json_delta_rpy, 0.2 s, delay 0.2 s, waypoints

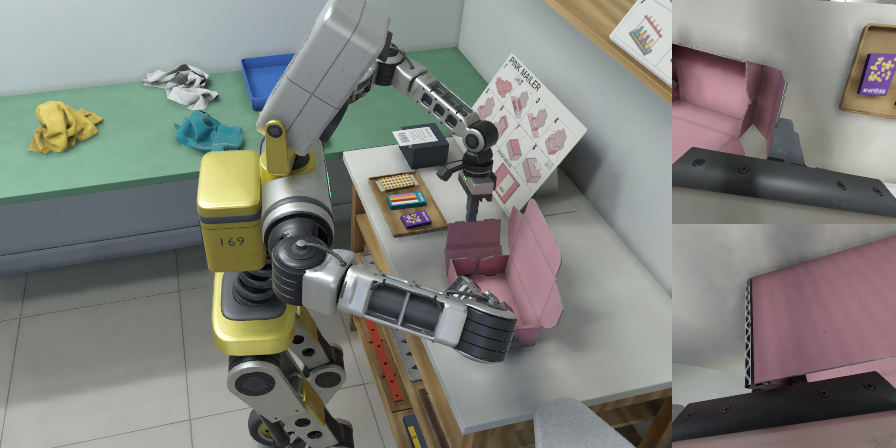R 497 -117 26, 64 4 -77, -1 100 5, 9. L 465 173 123, 0 -16 -99, -3 99 -16, 0. Base. Camera 33 -965 1121, 7 75 -66, 100 -9 0

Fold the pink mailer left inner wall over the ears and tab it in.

{"right": {"position": {"x": -0.1, "y": 0.3, "z": -7.1}, "rotation": {"roll": -1.9, "pitch": -0.6, "yaw": 0.0}, "grip": 0.04}, "left": {"position": {"x": 1.7, "y": -38.1, "z": 2.0}, "rotation": {"roll": -2.5, "pitch": -0.2, "yaw": 0.0}}}
